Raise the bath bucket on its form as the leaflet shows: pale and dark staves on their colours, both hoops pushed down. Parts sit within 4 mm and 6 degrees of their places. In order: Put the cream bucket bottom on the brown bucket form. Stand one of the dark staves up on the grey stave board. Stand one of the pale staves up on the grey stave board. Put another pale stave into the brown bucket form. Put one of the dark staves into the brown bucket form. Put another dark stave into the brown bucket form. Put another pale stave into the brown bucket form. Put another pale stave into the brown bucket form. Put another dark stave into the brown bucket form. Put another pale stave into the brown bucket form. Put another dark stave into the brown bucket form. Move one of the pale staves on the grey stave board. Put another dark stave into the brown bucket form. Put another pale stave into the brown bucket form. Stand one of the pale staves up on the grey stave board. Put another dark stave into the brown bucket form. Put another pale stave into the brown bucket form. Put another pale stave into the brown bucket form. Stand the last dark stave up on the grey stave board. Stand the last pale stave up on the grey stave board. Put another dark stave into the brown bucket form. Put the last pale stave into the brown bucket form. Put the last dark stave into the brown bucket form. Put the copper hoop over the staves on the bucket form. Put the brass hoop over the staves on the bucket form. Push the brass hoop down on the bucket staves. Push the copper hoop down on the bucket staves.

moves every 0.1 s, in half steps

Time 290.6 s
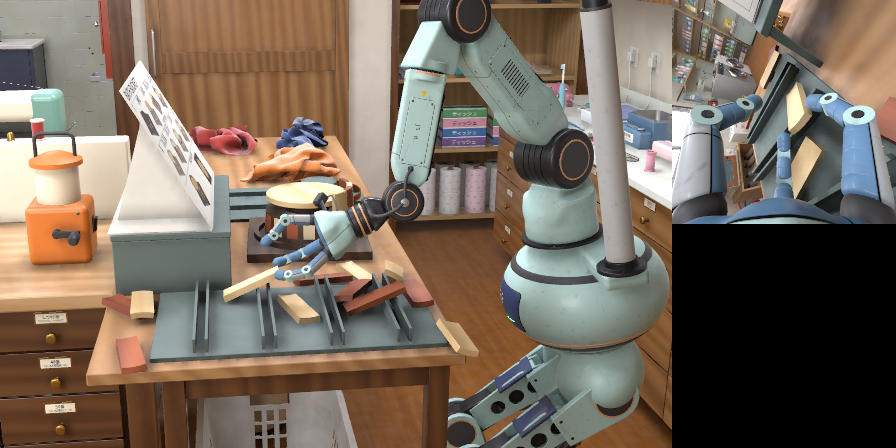C518 R473637633409541491541591505056t500464647i531518646m469518647e552530661

R500512500
R500512500
R500512500
hold
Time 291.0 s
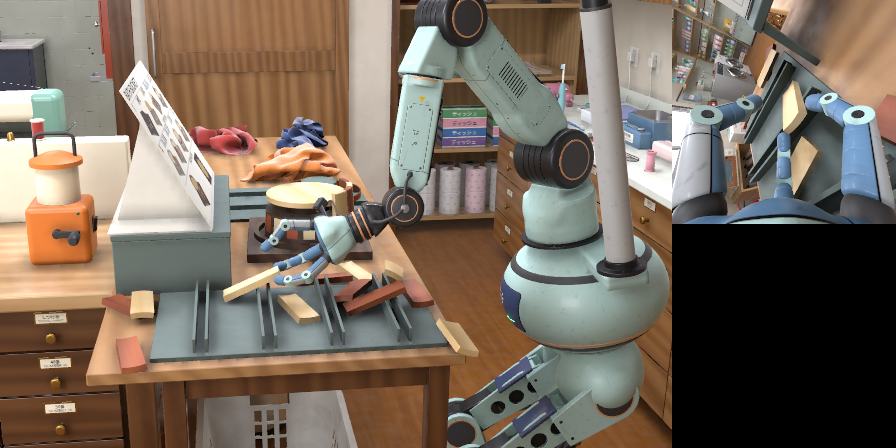C518 R473640633409541491541591505056t500464647i531518646m469518647e551532660

hold
Rt500507500i495497500m505497500
Rt500513500i490494500m511494500
Rt500513500i490494500
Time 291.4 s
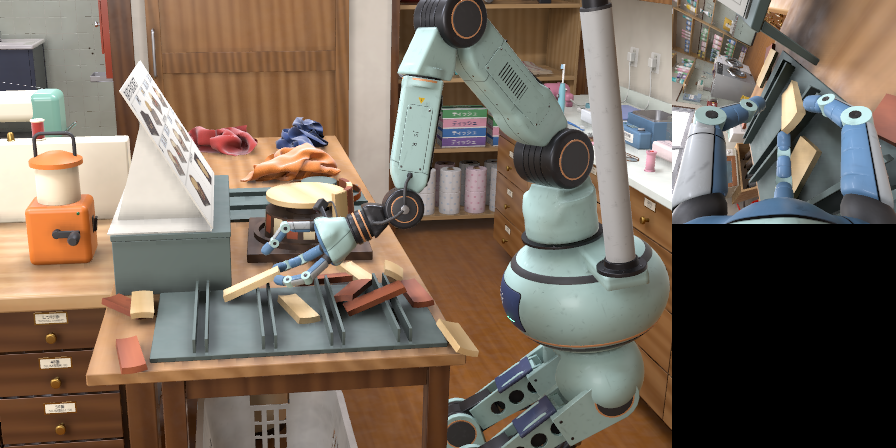C518 R473640633409541491541591505046t500470647i527516647m473516647e550532660

Rt500506500i494497500m505497500
Rt500501499i498499499m503499499
Rt500503498i493498497m507497497
Rt500506497i489495495m512494495
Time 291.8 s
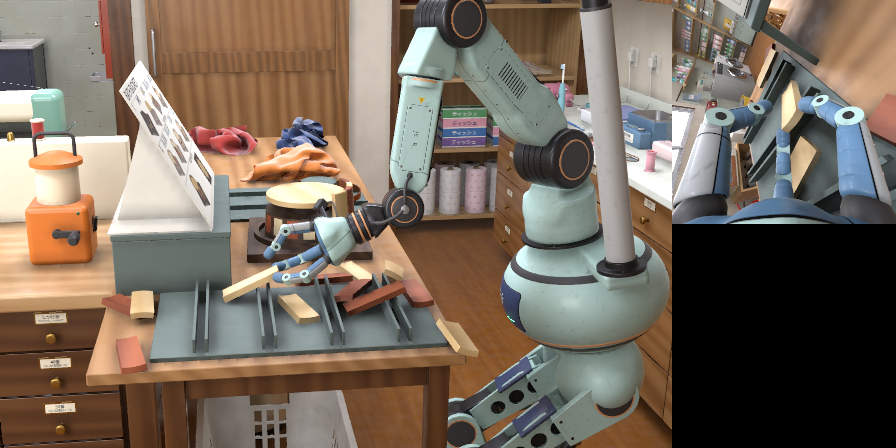C518 R473640633409541491541591505036t500477646i525513647m476513647e550532660

Rt500507497i487494495m513494494
hold
hold
hold
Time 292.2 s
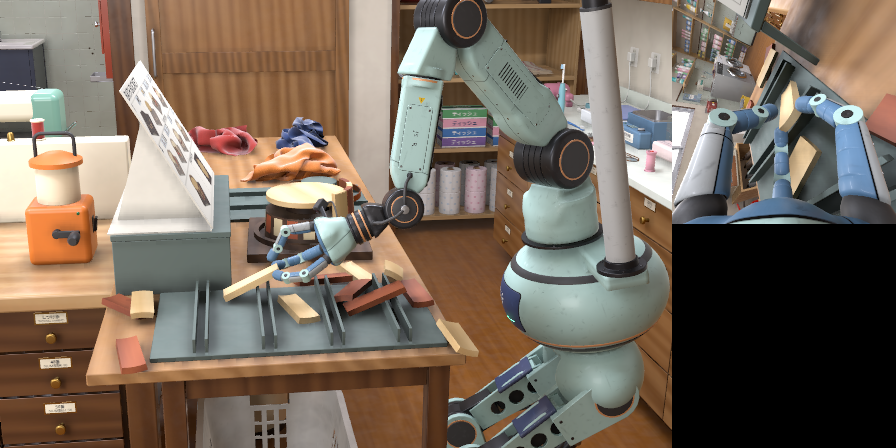C518 R473640633409541491541591505029t500484643i524509646m477509645e550532660

Ri488498496
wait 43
R494488501502502487500
R488476500503502475500
R484466501505500464500
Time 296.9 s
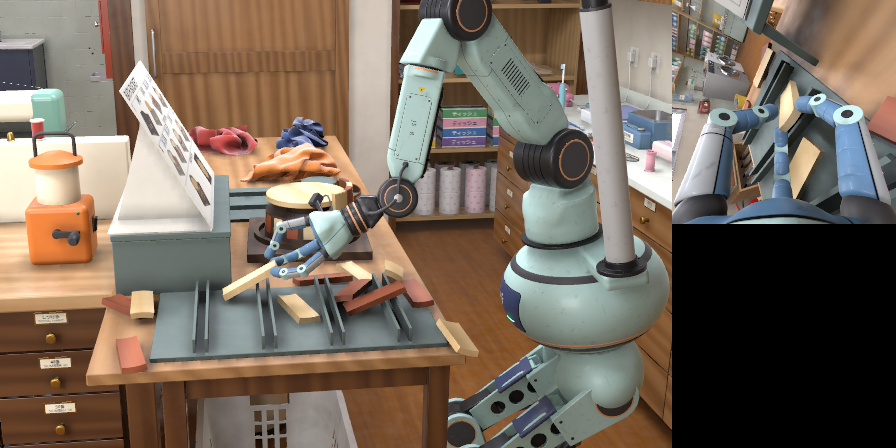C518 R471638633413549492549587505028t500484643i524509646m477509645e554528663

R482464501506500458500
R484468499503500461500m512498496
R487478494500500469500
R493488495501500484500
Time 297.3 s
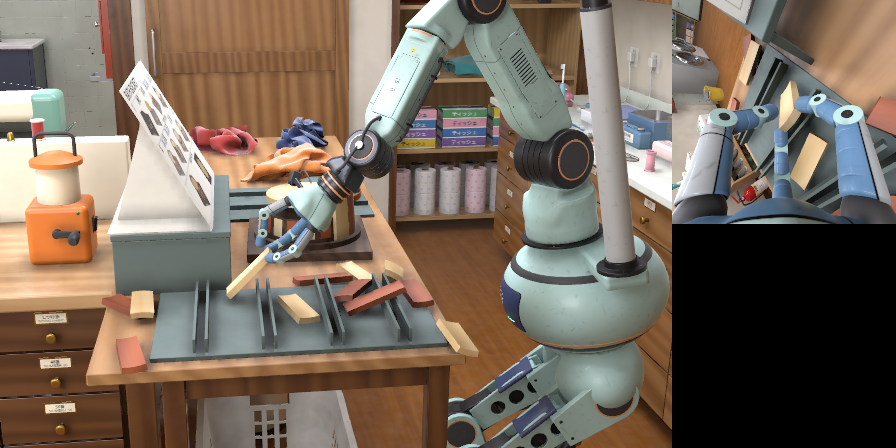C518 R468632633429570494570571507028t500484643i524509646m477509645e561522669

hold
hold
hold
hold
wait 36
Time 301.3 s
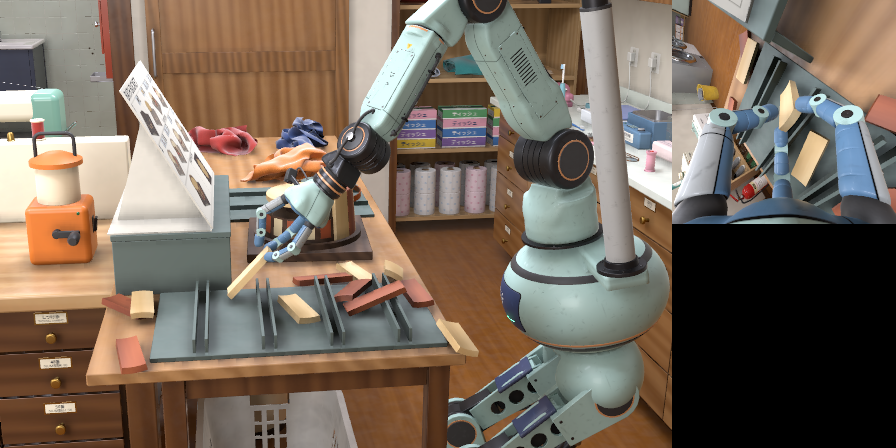C518 R468631633431572494572569507028t500484643i524509646m477509645e561522669

R500486500
R500470500
R500450500
R502432500
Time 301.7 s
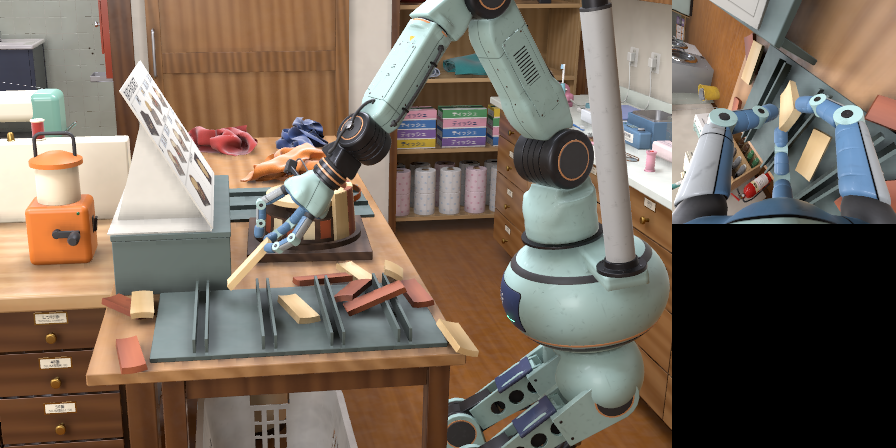C518 R468626633431572494572569507028t500484643i524509646m477509645e564520671

R502408500
R498396502498502500500
R492406514492510500500
R485420527485524497500
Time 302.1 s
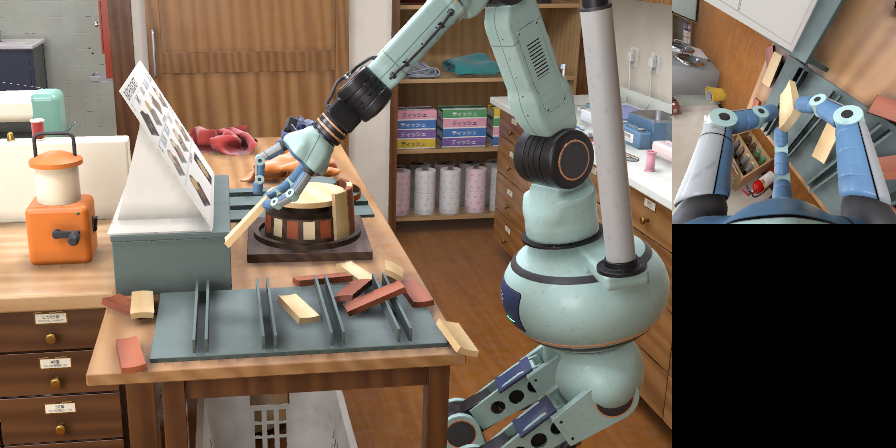C518 R468605634431572494572570503028t500484643i524509646m477509645e574514677

R476442543475538499500
R470460557467550500500
R470472567465556501500
R476480566467556500500
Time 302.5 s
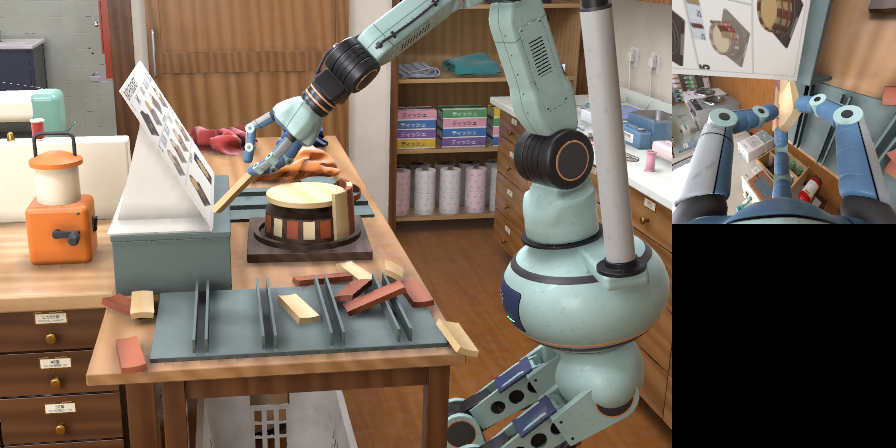C518 R462595646430572502567565464028t500484643i524509646m477509645e576513679

R482482567467556500500
R488486565466556503500
R491488567466556503500
R494490564468556502500
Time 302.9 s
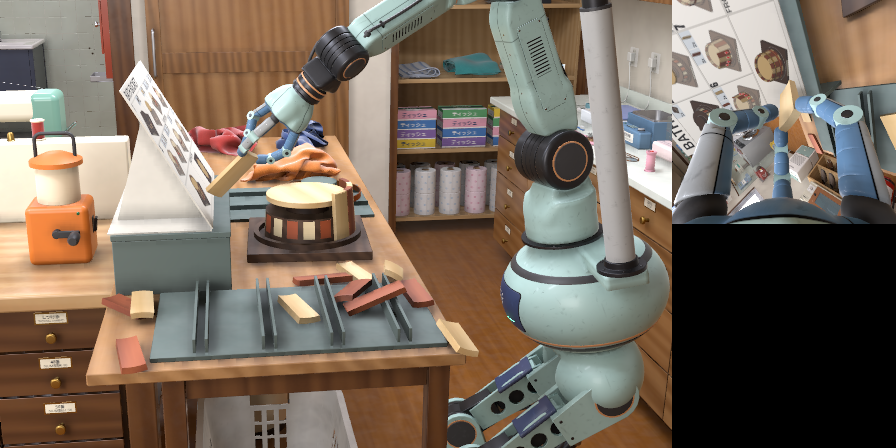C518 R459592660433573512542551425028t500484643i524509646m477509645e577513681

R497494566468556502500
R500496563470554502500
R504496562468556502500
R506498562468556504500
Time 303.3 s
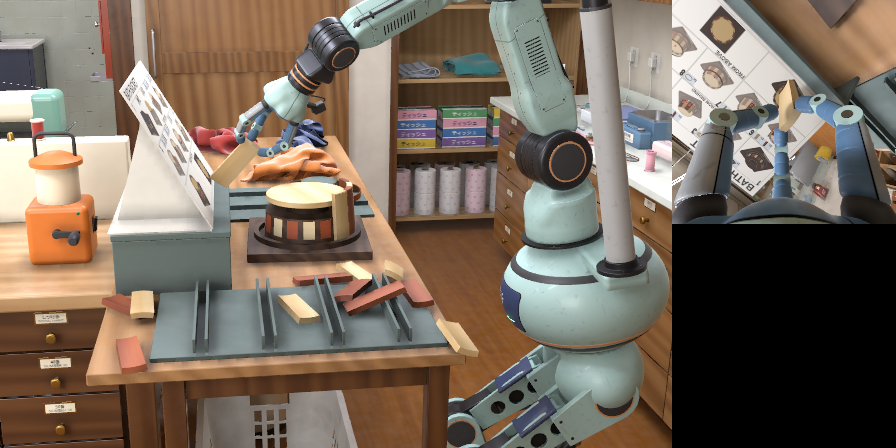C518 R459591674439576521505530405028t500484643i524509646m477509645e577513682

R508500564468558504500
R512502563470558504500
R514502560471560506500
R518504560469560506500
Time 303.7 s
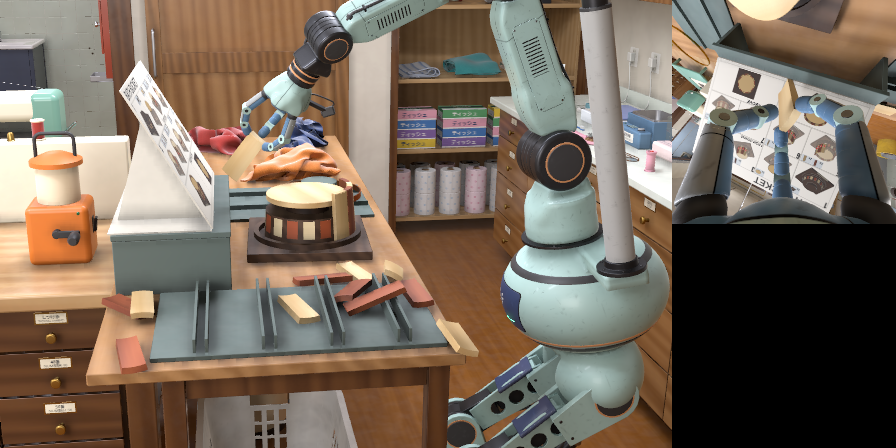C518 R462591688447580528462507408028t500484643i524509646m477509645e577513684

R520504559471560506500
R521506557471560506500
R523506553473562505500
R524506550473560505500
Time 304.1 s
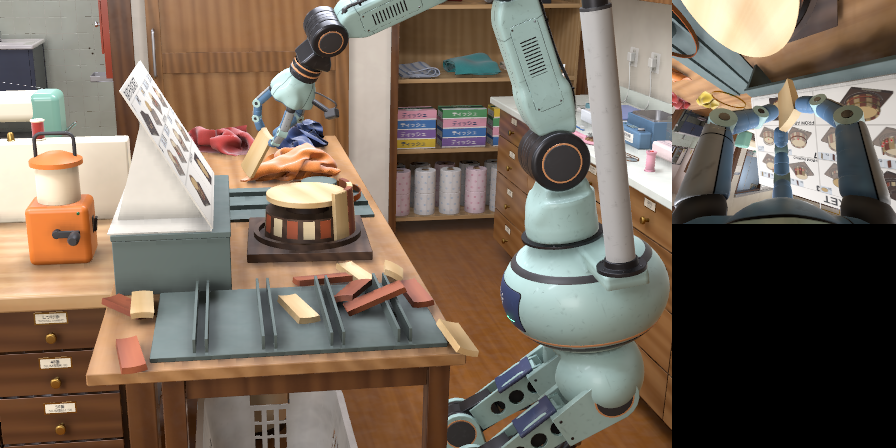C518 R467593701457584532425486435028t500484643i524509646m477509645e577512685

R526506548473560507500
R528506548475562507500
R529508545477562507500
R529508543477562507500
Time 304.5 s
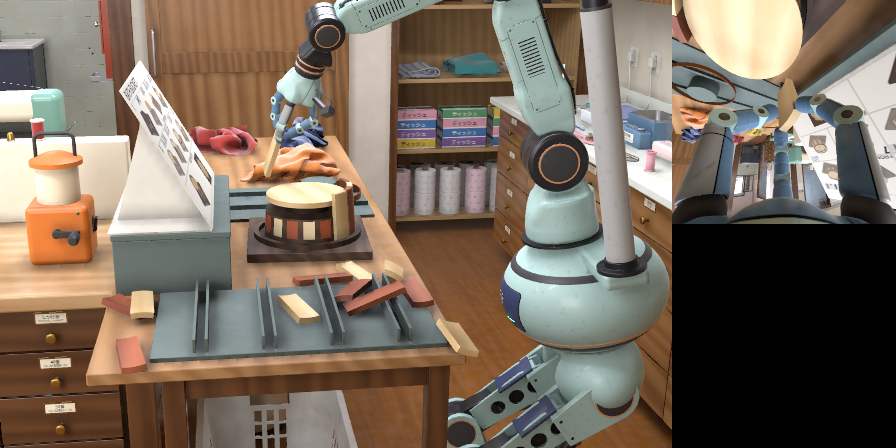C518 R473594711467589533406473479028t500484643i524509646m477509645e577512687

R528506541477562507500
R530506539477562507500
R532508537477562507500
R531506535479564506500
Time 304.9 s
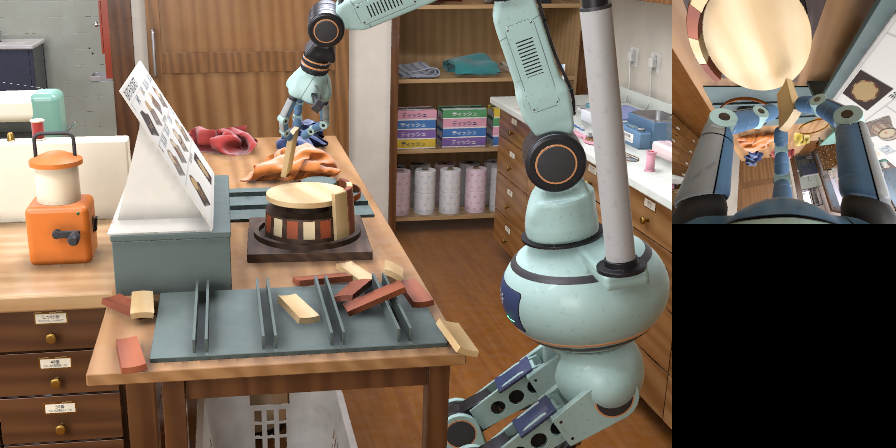C518 R480596719477593529410468529028t500484643i524509646m477509645e577512688

R531504533481564506500
R530504531481562506500
R530504527481562506500
R530504527481562506500
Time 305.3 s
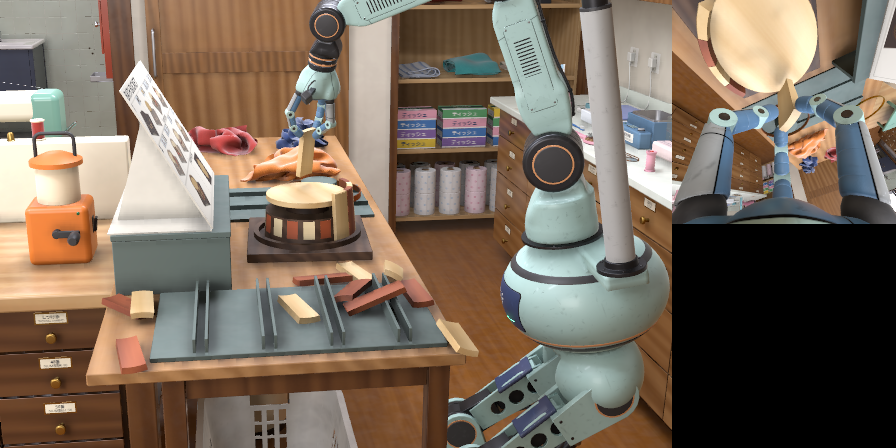C518 R487597726486596524435472571028t500484643i524509646m477509645e577512689

R527502525482562503500
R527500523482562503500
R527500521483564505500
R527498521483564505500
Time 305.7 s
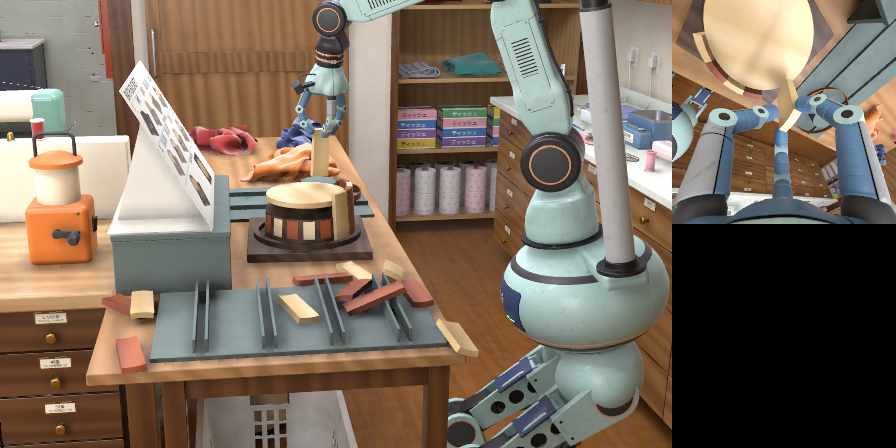C518 R493597731492598516477482596028t500484643i524509646m477509645e577512691

R524496520484562503500
R522496520484560501500
R522496518484562501500
R522494516484562503500
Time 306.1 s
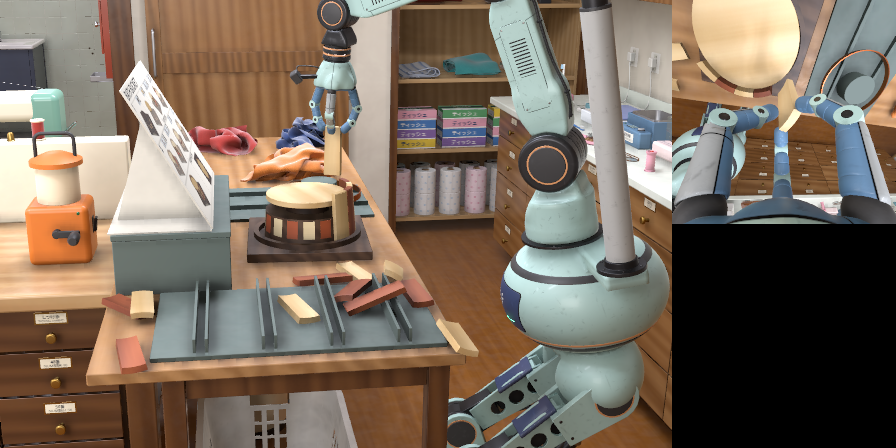C518 R499596734495600507524494597028t500484643i524509646m477509645e577512692

R520492517484560503500
R515496515486556501500
R509526513490542500500
R505558507494526501500
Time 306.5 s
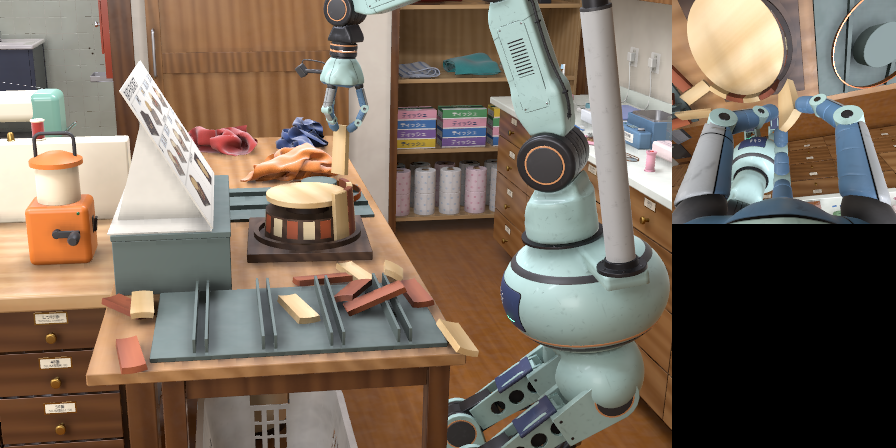C518 R502597737495600499560504580028t500484643i524509646m477509645e577513694

R503584504498512500500
R500592500
R498574498
R498546498
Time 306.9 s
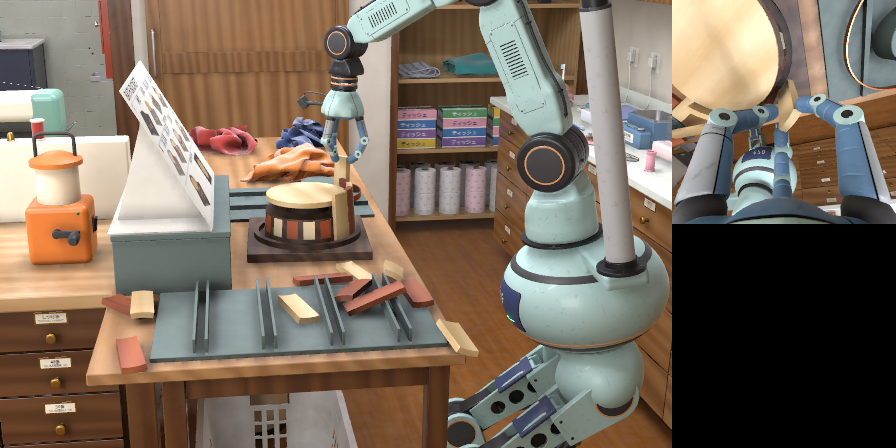C518 R502615738495600498564505576028t500484643i524509646m477509645e572515697

R500524498
R500510498
hold
hold
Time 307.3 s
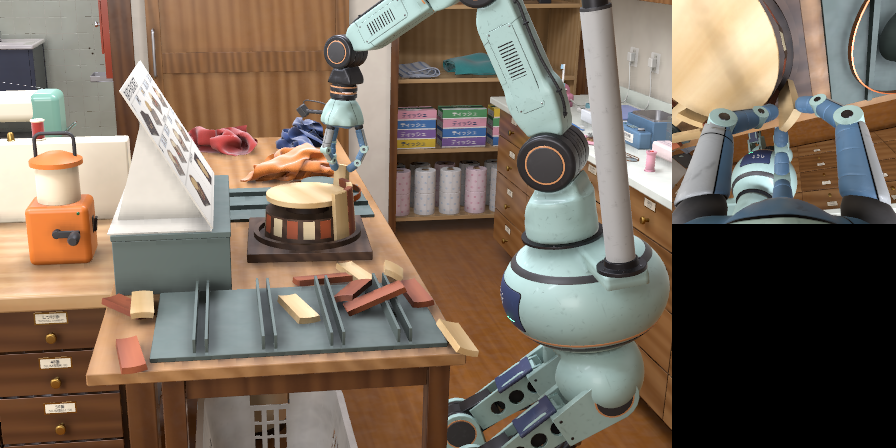C518 R502618737495600498564505577028t500484643i524509646m477509645e571515697

R500500500
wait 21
R497502496
R495502495502500500500
R495504493504500497500
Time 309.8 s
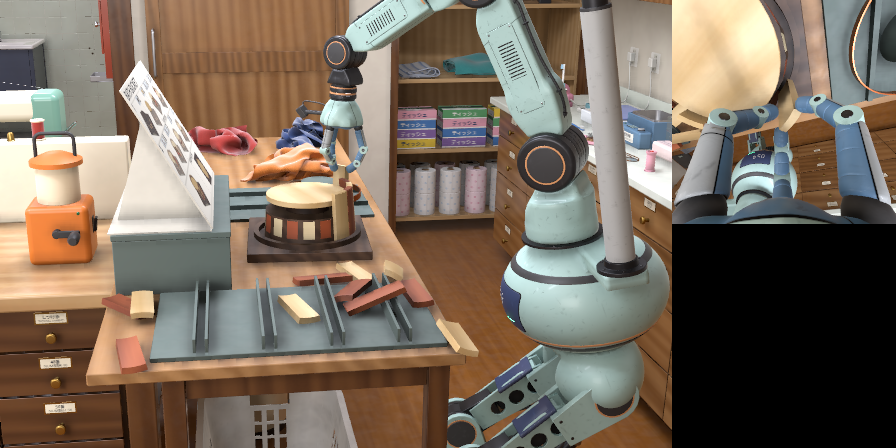C518 R501619737495600499564504577028t500484643i524509646m477509645e571516697

R494504491504500497500
R494504491
R494504491502502500500
R495504495
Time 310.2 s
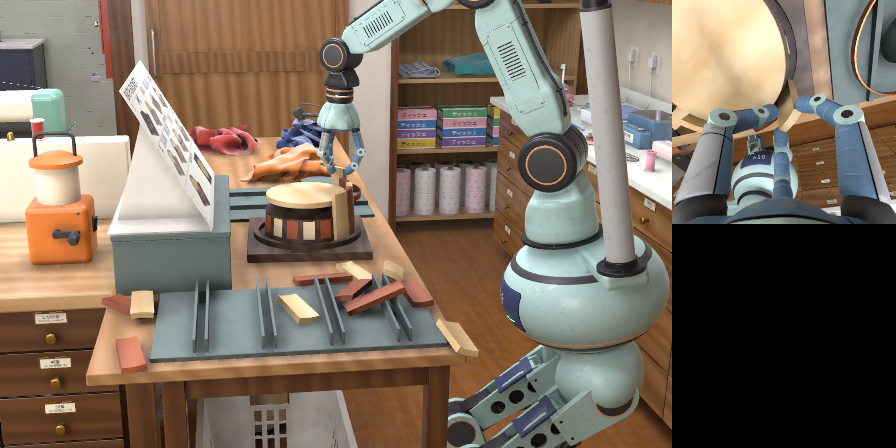C518 R500620735496600501564502576028t500484643i524509646m477509645e570516697

R497506496
R500508498
R500510500
R500510500
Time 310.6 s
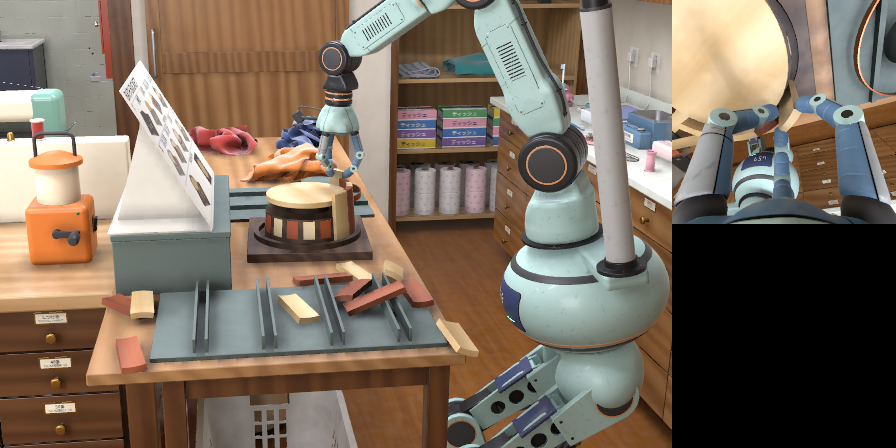C518 R500621734497600501565501576028t500484643i524509646m477509645e569516697

R500510500
R500508500
R500506500
R500506500
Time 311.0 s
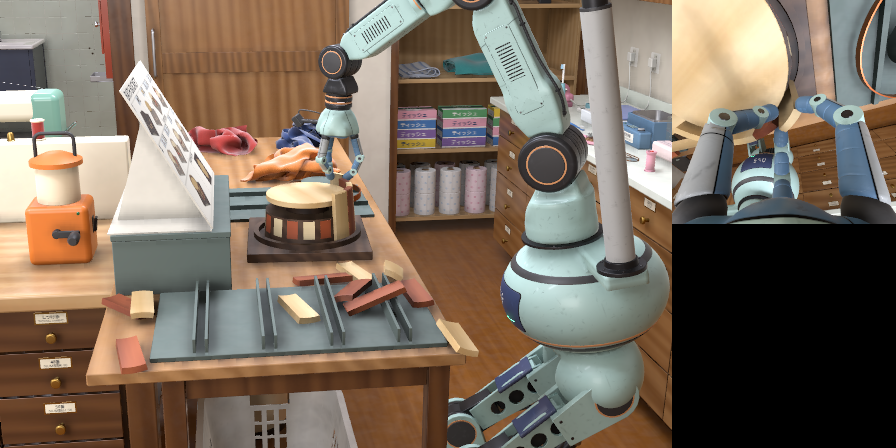C518 R500623734496600501565501576028t500484643i524509646m477509645e568517697

R500508500
R500508502
R500506502502500498500
R500500500500500500500
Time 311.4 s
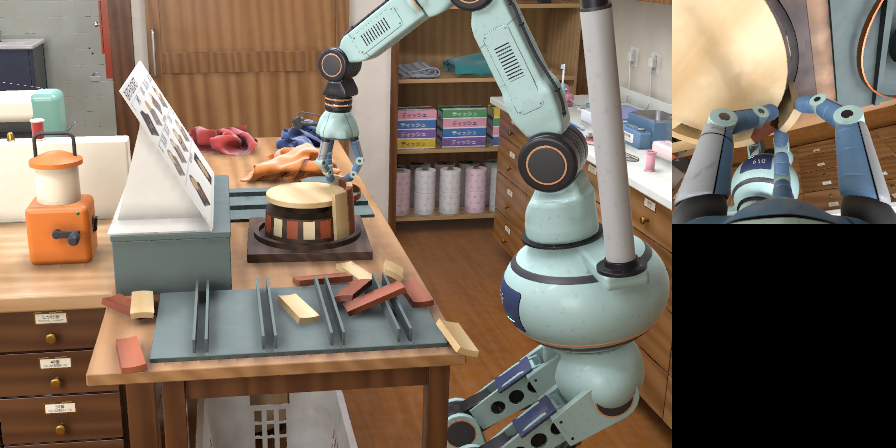C518 R500624735497600502565501576028t500484643i524509645m477508645e567517698

hold
hold
hold
hold
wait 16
